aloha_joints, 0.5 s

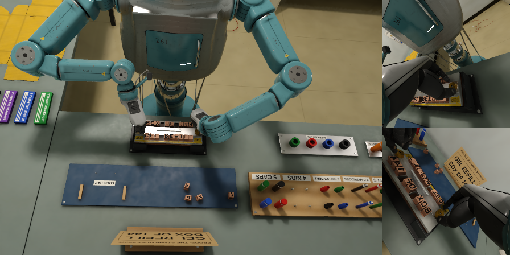R joints 70 46 -87 137 30 -81 73, 392 -111 97, 0 -1 -100, 94 33 0, 14, tips 15 26 125, 15 66 126, 7 45 63. L joints 87 30 -95 92 117 -82 -96, 389 104 97, 1 1 -100, 89 46 1, 13, tips 16 -27 124, 16 -66 125, 7 -44 63. Torso joints 308. Base. Camera 860 -15 1017, -46 9 -89, 0 100 10
[1.515, 0.528, -1.651, 1.599, 2.046, -1.437, -1.669, 0.13, 0.016, -0.027, 0.124, 0.016, -0.066, 0.125, 0.007, -0.044, 0.063, 1.226, 0.797, -1.517, 2.385, 0.526, -1.413, 1.269, 0.15, 0.015, 0.026, 0.125, 0.015, 0.066, 0.126, 0.007, 0.045, 0.063, 0.308, 0.000, 0.000, 0.000]

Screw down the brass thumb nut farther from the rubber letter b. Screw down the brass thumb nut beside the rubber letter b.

[1.534, 0.829, -1.716, 1.974, 1.773, -0.839, -0.720, 0.16, 0.015, -0.025, 0.124, 0.015, -0.068, 0.126, 0.007, -0.044, 0.071, 1.484, 0.916, -1.688, 2.132, 1.355, -0.765, -0.082, 0.17, 0.015, 0.025, 0.125, 0.015, 0.069, 0.126, 0.006, 0.043, 0.074, 0.308, 0.000, 0.000, 0.000]
